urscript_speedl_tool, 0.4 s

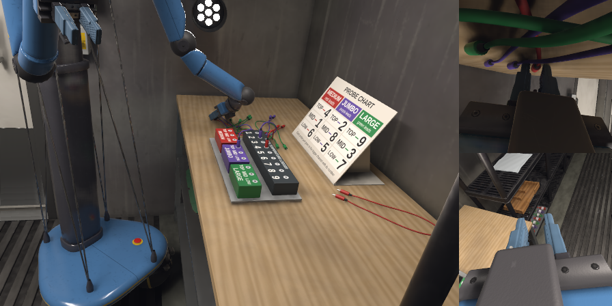R -233 105 611, 58 37 -73, -78 0 -63, 27. L -16 563 1494, -55 64 53, -69 0 -72, 17. Base. Camera 581, 4 44 89, 100 -10 0

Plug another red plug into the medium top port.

speedl(in_tool([0.000, 0.000, 0.000, 0.00, 0.00, 0.00]), a=5) # right
rq_move(182) # right
speedl(in_tool([0.001, 0.000, 0.002, 0.00, 0.00, 0.00]), a=5) # left
rq_move(255) # left
set_base([0.000, 0.000, 0.000])
